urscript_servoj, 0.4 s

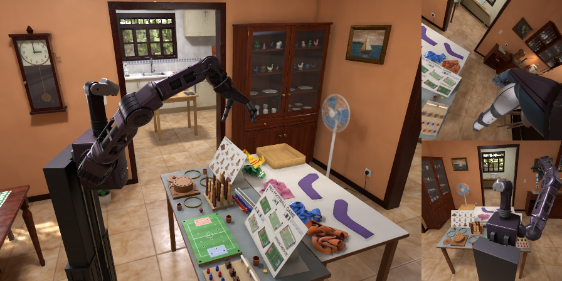R joints 145 15 -138 44 134 -76 16, 588 -163 834, 0 0 -100, 100 0 0, 81, tips 13 -10 103, 18 89 104, 3 90 105, -11 90 102, -24 88 86. Torso joints 926. Base. Camera 481 -1068 1127, 1 93 -38, 100 -2 -2
servoj([2.5321, 0.2604, -2.4042, 0.7694, 2.3397, -1.3323, 0.2774])
rq_move(0)
set_thumb([0.013, -0.010, 0.103])
set_index([0.018, 0.089, 0.104])
set_middle([0.003, 0.090, 0.105])
set_ring([-0.011, 0.090, 0.102])
set_little([-0.024, 0.088, 0.086])
set_torso([0.926])
set_base([0.000, 0.000, 0.0000])

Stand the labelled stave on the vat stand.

servoj([2.5318, 0.2607, -2.4043, 0.7677, 2.3397, -1.3334, 0.2761])
set_base([-0.004, 0.100, 0.0528])
